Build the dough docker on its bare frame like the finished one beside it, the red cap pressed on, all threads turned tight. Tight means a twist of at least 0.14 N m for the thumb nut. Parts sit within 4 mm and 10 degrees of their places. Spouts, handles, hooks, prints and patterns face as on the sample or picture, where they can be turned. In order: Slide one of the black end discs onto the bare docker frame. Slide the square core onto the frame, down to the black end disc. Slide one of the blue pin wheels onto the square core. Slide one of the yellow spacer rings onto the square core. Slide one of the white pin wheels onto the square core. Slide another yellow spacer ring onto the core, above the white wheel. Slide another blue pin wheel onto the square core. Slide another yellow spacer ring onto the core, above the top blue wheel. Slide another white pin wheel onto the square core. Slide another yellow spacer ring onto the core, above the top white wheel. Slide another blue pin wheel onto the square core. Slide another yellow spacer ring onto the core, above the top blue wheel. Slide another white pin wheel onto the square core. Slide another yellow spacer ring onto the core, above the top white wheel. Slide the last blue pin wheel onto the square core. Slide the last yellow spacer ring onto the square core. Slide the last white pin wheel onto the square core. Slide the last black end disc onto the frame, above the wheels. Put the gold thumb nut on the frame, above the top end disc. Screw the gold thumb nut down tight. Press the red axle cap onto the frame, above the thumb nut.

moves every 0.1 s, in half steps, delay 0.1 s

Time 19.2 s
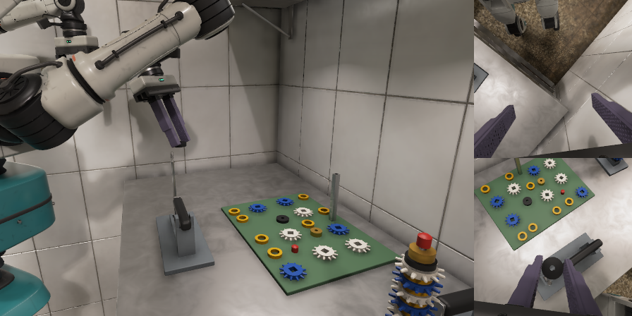C517 R463545433539591484461500408035e486474387 L382520482500600500408500539128e309472474

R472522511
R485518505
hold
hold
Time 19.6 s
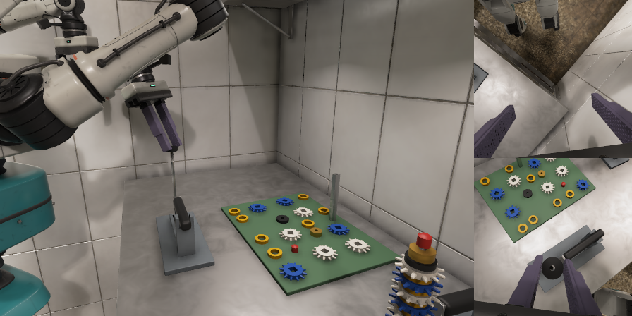C517 R458548434539591483461500408035e483474393 L381520482500600500408500539128e309472474

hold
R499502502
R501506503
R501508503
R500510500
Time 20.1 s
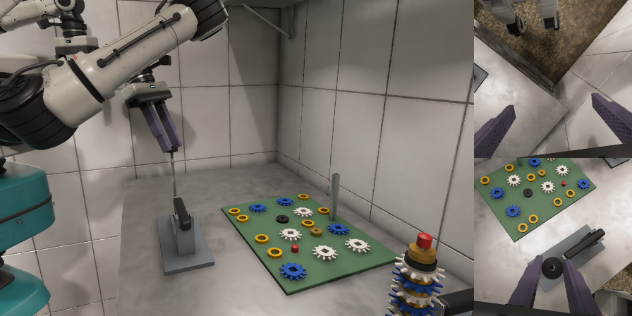C517 R458549435539591484461500408035e483474393 L381520482500600500408500539128e309472474

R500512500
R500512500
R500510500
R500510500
